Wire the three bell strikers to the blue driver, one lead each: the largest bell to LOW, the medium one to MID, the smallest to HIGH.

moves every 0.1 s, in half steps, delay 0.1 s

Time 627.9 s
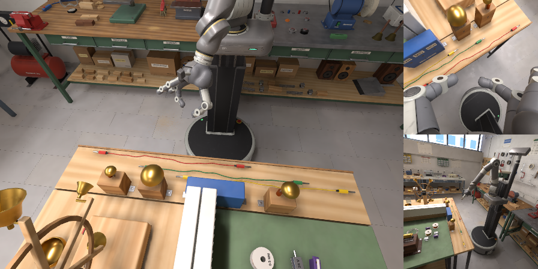C553 R486634379467587464426500567038t500463662i530625657m500525660r470625657e544492449

R506538480498486503500t500506498e476516460
R504538479495490504500t500505500
R504540476489496505500t500505501
R499530483491500506500t500504500i500499501m500497499r500499501
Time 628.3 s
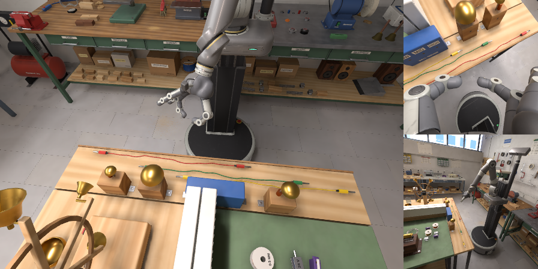C553 R487643374467585458421500561029t500471657i530625657m500523660r470625657e539495439

R500512493495500504500t500506499i500494505m500492497r500494505
Rt500501500i500499500m500498499r500499500
Ri500501499m500503501r500501499
Rt500499501r500504497
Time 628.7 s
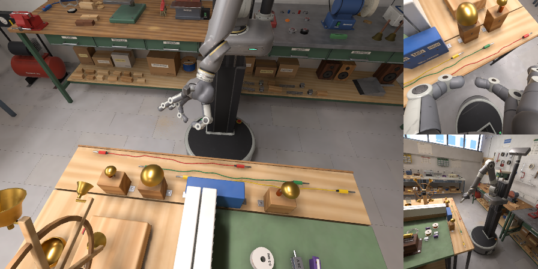C553 R487645372466583455421500561022t500475657i530623658m500520659r470623658e540499433

R495512489502498501500
R487528477503492502500
R477550458506484506500
R470568444506476509500
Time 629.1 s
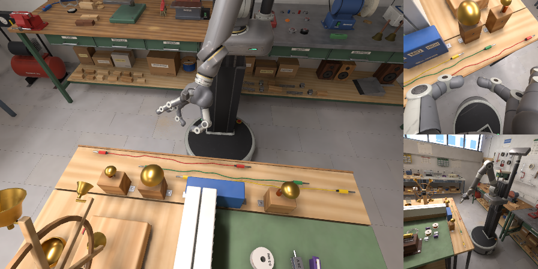C553 R484651367466583455417497556025t500474658i530624657m500523660r470625657e537504425

R467580437507470512500
R467580437508466513500
R472574441507470512500e476576431
R476566446506478509500
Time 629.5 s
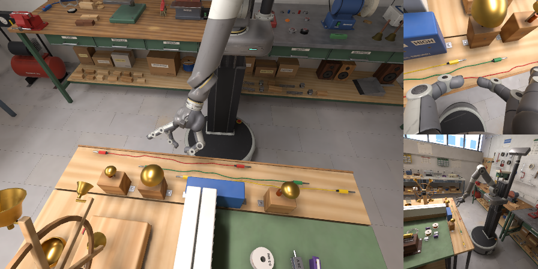C553 R478667355469583453408487537025t500474658i530624657m500523660r470625657e531516412

R483554457503486507500
R491540470501492503500
R496522485
R499506494
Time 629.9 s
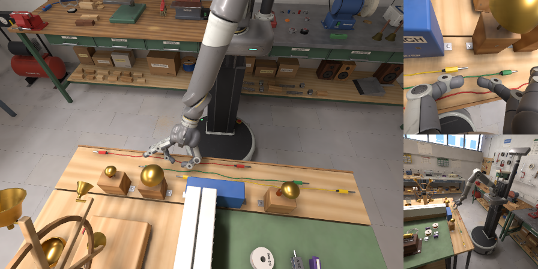C553 R475678346471583452406483528025t500474658i530624657m500523660r470625657e527530401

hold
hold
R499500497
R497506483m500501500
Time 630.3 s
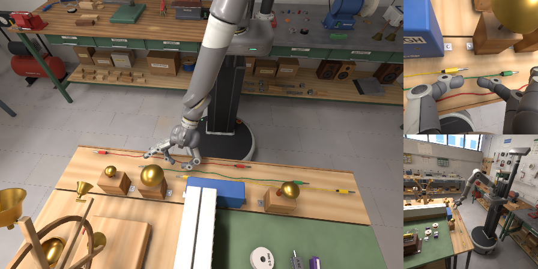C553 R475678346471583452406483528025t500474658i530624657m500523660r470625657e527530401

R495510471
R495514463
R497514462
R495514463
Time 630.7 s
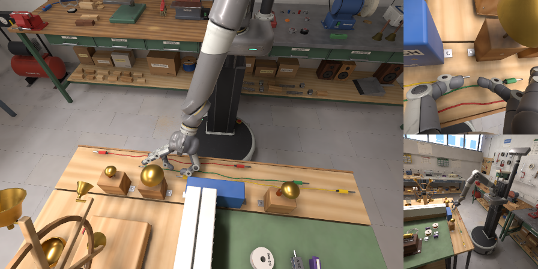C553 R474681338471583452406483528026t500474658i530624657m500524660r470625657e526534399

R495518468499500502500
R497522486
R500522507
R503512528e509506497
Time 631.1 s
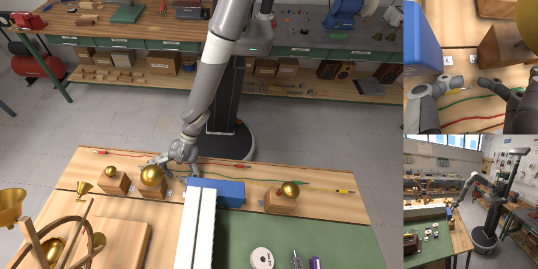C553 R474685335470583452406482528026t500474658i530624657m500524660r470625657e526539396

R505504539
R506500542
R506500542
R504500541
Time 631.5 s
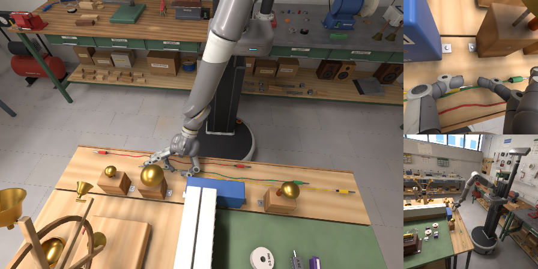C553 R475686344470582452406482528026t500474658i530624657m500524660r470625657e528538397

R505496537
R503482521
R501470506500502500500
R506474499501512498500
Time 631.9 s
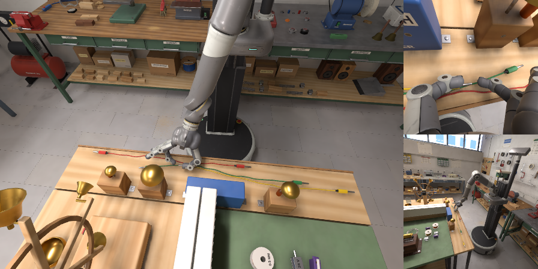C553 R475683349470582452406482528026t500474658i530624657m500524660r470625657e528535398

R512486501499524497500
R516492498499538497500e575506495
R519496500499548497500
R519496500497554498500
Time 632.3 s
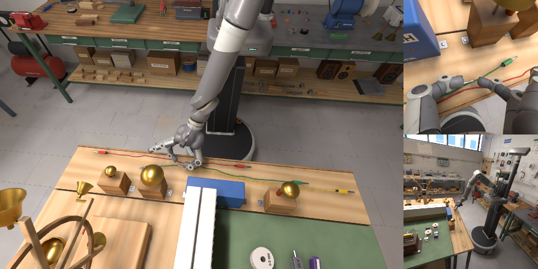C553 R478680349462583459414485548026t500474658i530624657m500524660r470625657e536532399

R517496499497554498500
R517498499497556498500
R517498499497556498500
R517496499497554498500
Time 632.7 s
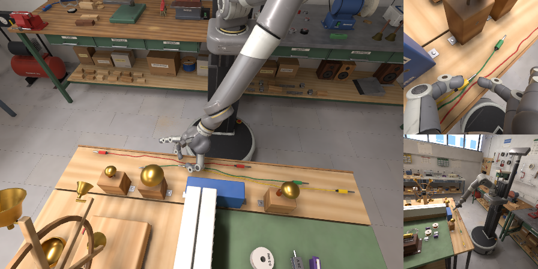C553 R482679350450583478445489583026t500474658i530624657m500524660r470625657e565543400

R517496499496552499500e597576509
R518498498497548501500e577570510
R518500498497540501500e555562508
R514504500499528502500
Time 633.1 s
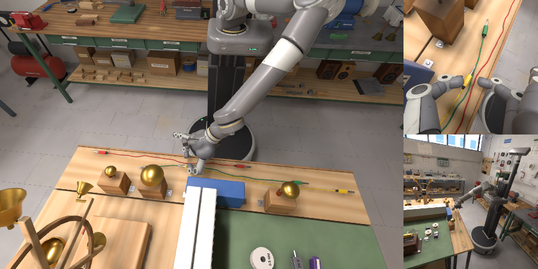C553 R486679350445584494478493597026t500474658i530624657m500524660r470625657e581557402

R509506501500518500500
R504504501500510500500
hold
hold
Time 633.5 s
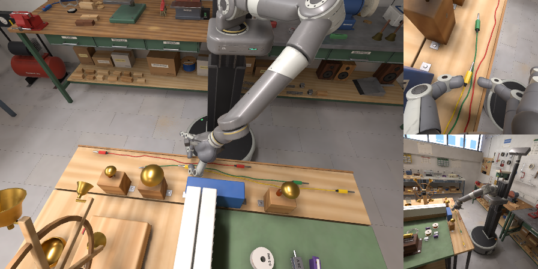C553 R487680350445583499488493599026t500474658i530624657m500524660r470625657e584561402

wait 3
R500502500
R498506499
R497508498
R496510499
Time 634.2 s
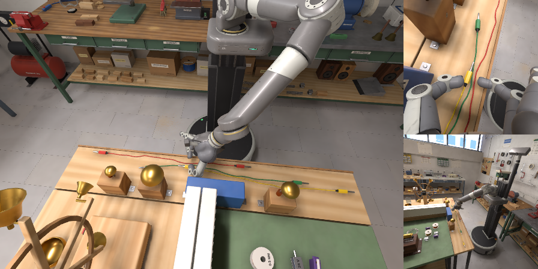C553 R487680350445583499487493599026t500474658i530624657m500524660r470625657e584562402

R497510501
R498510499
R499510497
R500510500498500499500
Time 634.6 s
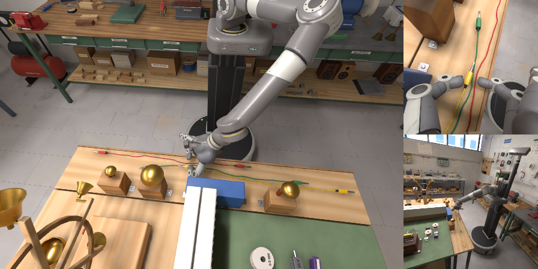C553 R486682350445583499487493599026t500474658i530624657m500524660r470625657e583564401

R500510500
R500510500
R500510500
R500510500
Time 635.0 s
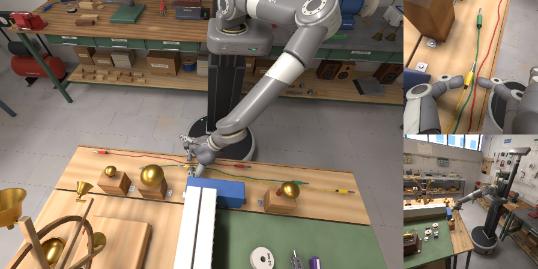C553 R486685350445584499487493599026t500474658i530624657m500524660r470625657e583565400

R500510500
R500508500
R498508499
R498510499
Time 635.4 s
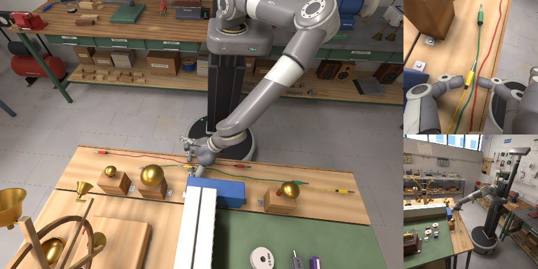C553 R486687350445584499487493599026t500474658i530624657m500524660r470625657e583566400

R500510500
R499510502
R501510503
R500500500
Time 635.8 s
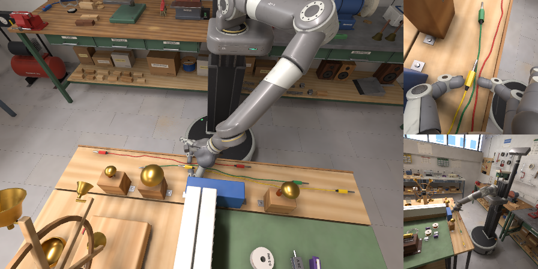C553 R486689349445584498487494599026t500474658i530624657m500524660r470625657e582568400

hold
R499500502
hold
hold
